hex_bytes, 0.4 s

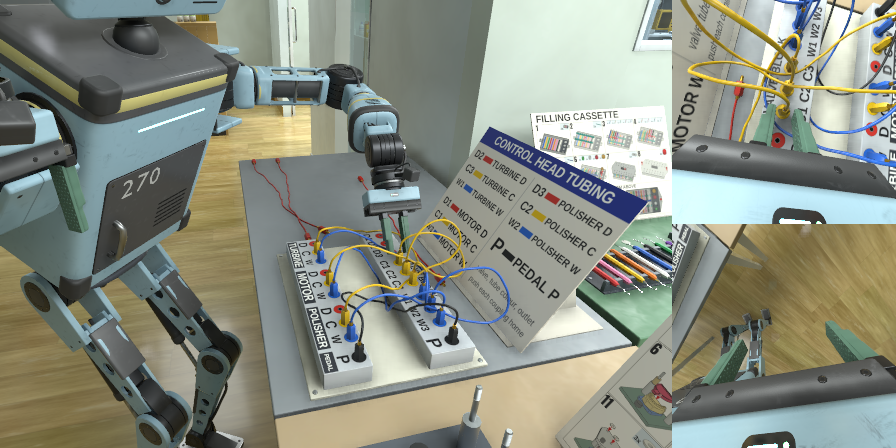R -299 213 353, 0 100 0, -37 0 -93, 110. L 130 455 757, 13 81 -57, -97 -1 -23, 23. Base. Camera 525, 0 47 88, 100 -1 0

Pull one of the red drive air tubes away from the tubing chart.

80080080080080080000081A7EA53CA146D94FCC97800800800
